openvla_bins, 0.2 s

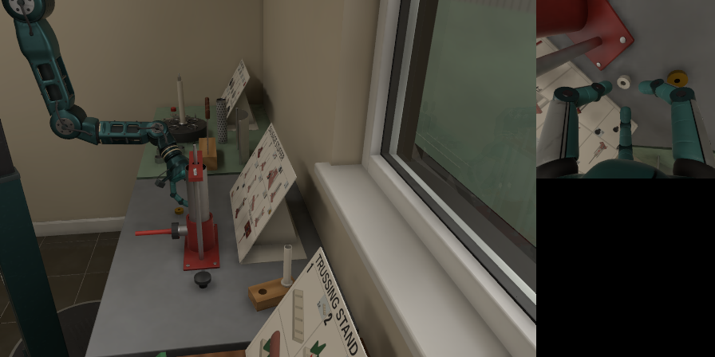R -231 69 1408, 36 85 39, -42 -22 88, 45, tips 0 -31 151, 27 15 151, -26 15 151. Base. Camera 766, 1 -89 -45

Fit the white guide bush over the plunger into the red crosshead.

137 135 131 132 113 157 67 128 129 127 126 127 127 130 127 127 128 128 128
